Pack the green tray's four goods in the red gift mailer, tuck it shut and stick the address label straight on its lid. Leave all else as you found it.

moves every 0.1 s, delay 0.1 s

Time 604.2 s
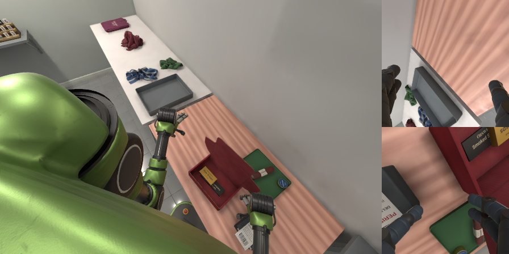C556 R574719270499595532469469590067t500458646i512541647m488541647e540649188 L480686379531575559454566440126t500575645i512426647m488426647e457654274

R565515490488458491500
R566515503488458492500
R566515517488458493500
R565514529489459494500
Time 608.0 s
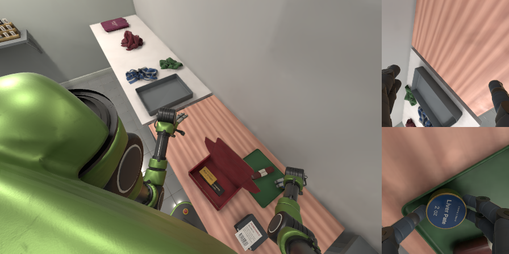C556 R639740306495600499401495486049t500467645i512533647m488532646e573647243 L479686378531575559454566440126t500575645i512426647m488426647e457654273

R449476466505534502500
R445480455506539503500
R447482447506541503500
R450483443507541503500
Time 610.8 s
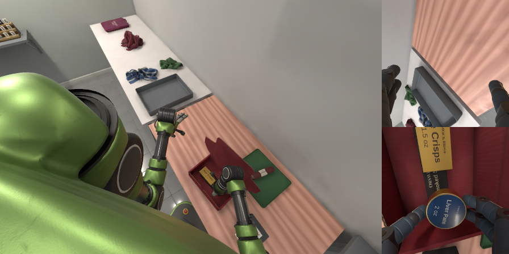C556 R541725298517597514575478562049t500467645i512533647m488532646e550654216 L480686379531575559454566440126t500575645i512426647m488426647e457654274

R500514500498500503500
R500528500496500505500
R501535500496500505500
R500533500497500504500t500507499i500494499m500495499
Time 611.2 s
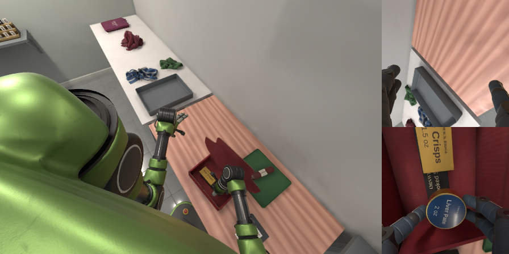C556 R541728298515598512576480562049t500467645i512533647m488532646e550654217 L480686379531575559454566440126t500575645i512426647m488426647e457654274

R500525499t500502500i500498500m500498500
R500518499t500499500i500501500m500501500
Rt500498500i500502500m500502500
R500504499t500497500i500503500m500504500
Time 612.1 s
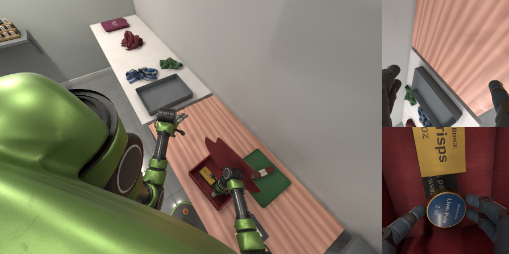C556 R541739298512599510576485563059t500462645i512538647m488537647e550654221 L480686378531575559454566440126t500575645i512426647m488426647e457654273

hold
R502482495500502501500
R504464489501506501500
R511450477501512501500
R518449465502518502500
R528454454502523502500
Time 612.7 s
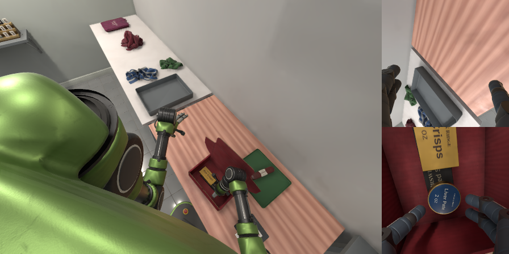C556 R543728294511599510581485557059t500462645i512538647m488537647e550654211 L480686378531575559454566440126t500575645i512426647m488426647e457654273

R535462448503525502500t500504500i500496500m500496500
R542470447503526502500t500503500i500497500m500498500
R547477448502525502500t500503500i500497500m500497500
R553484451502526502500t500503500i500498500m500498500
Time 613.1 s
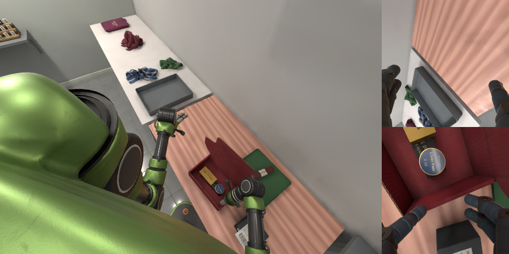C556 R554716279511599510594487532054t500464645i512535647m488535647e544652194 L480686379531575559454566440126t500575645i512426647m488426647e457654274

R557490456502526502500t500506499i500495499m500495499
R562496462501528502500t500501500i500499500m500499500
R566500470501529502500t500499500
R569505482501531502500
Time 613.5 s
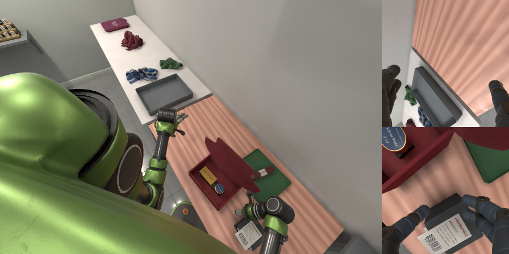C556 R573713265510599509599490504048t500468645i512533646m488532646e532650194 L480686379531575559454566440126t500575645i512426647m488426647e457654274

R571509496501532502500
R569513513500532502500
R564515528500532503500
R555515542500531503500
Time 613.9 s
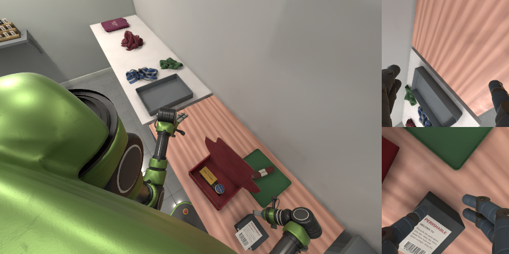C556 R592715263510599507596492473050t500466645i512533647m488533647e535652204 L480686379531575559454566440126t500575645i512426647m488426647e457654274

R546515552500529503500
R537514560500527503500
R529514565501526503500
R522514568501525503500
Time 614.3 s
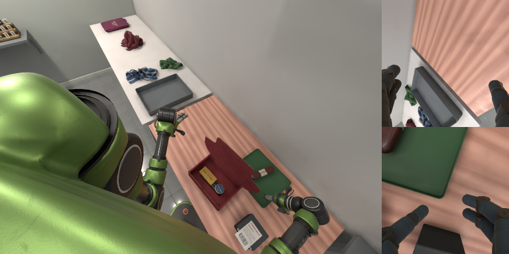C556 R609721281507600503580496440050t500466645i512533647m488533647e553654218 L480686379531575559454566440126t500575645i512426647m488426647e457654274

R516514570501525502500
R510515571500525503500
R506516571500525503500
R501518570500527503500
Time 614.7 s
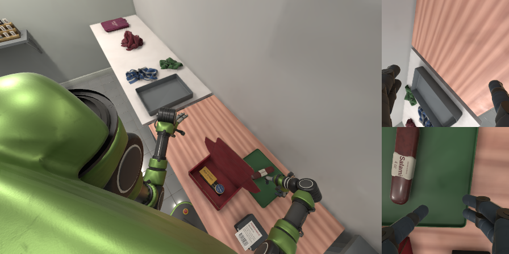C556 R615726304504600500560498420050t500466645i512533647m488533647e565652231 L480686378531575559454566440126t500575645i512426647m488426647e457654274

R497519566500527503500
R495514547501521502500
R496508526
hold
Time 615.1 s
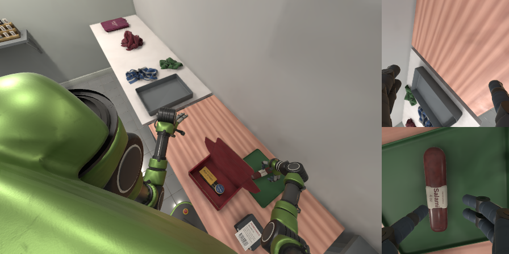C556 R614732323500600499537499407050t500466645i512533647m488533647e571648242 L479686378531575559454566440126t500575645i512426647m488426647e457654273

R498500501501501500500
R499499499
hold
R500507499
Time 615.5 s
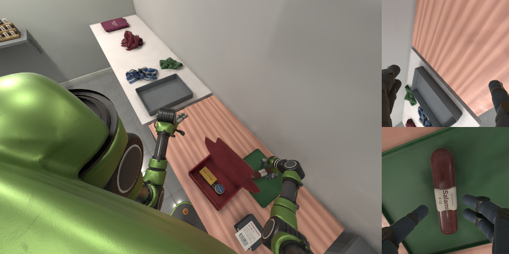C556 R614732324500600500535500406050t500466645i512533647m488533647e571648243 L479686378531575559454566440126t500575645i512426647m488426647e457654273

R500521498
R500530497500499500500t500505500i500495500m500495500
R499532496
R500524497t500505500i500495500m500495500
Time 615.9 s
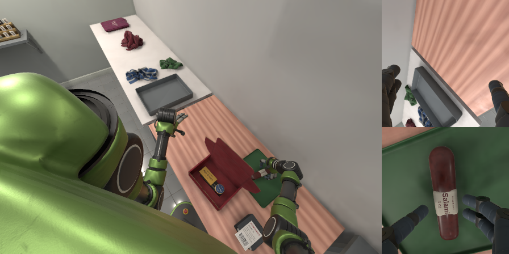C556 R614739324500600500535500406046t500468645i512531647m488531647e573646245 L480686378531575559454566440126t500575645i512426647m488426647e457654273

R499514498t500505500i500494500m500495500
Rt500505500i500495500m500495500
Rt500499500i500495500m500495500
Rt500501500i500499500m500499500
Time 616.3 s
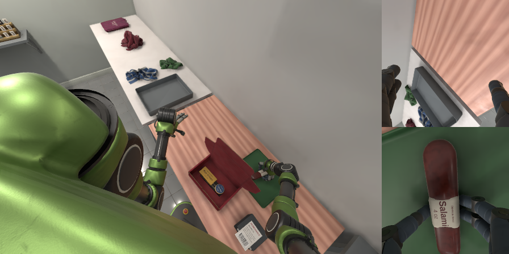C556 R614743324500600500536500407037t500473645i512526647m488526647e574645247 L479686378531575559454566440126t500575645i512426647m488426647e457654273

Rt500505499i500497499m500497499
Rt500509498i500495499m500496499
Rt500510497i500494498m500494498
R500497499i500493498
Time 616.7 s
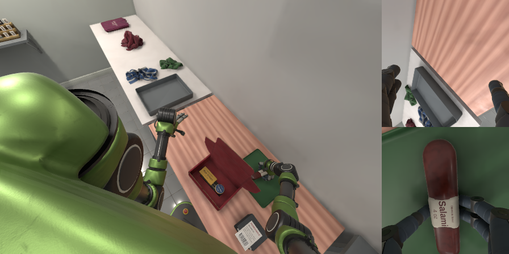C556 R614744324500600500536500407035t500473645i512525647m488525647e575645247 L480686378531575559454566440126t500575645i512426647m488426647e457654273

R500485496500499500500m500493498
R499471490500496500500t500508498
R496463473498489499500
R493464454496482499500
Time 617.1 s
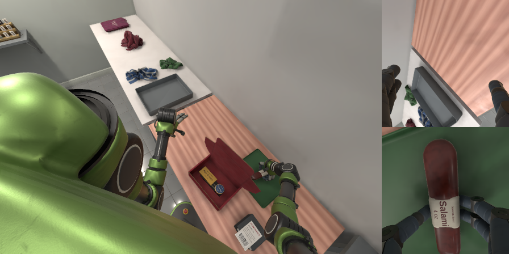C556 R614740323500600500537500407034t500474645i512525646m488525646e573647244 L479686378531575559454566440126t500575645i512426647m488426647e457654273

R490470440496478499500
R488476433496477499500
R485480431496477499500
R483483430496478499500
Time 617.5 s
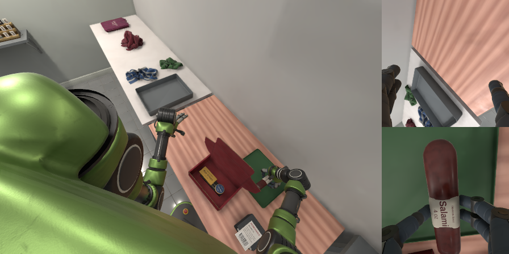C556 R612730307502600497555496417034t500474645i512525646m488525646e565652231 L479686378531575559454566440126t500575645i512426647m488426647e457654273

R481484431496478499500
R478486431496478498500
R474486433497477498500
R469486434497476498500
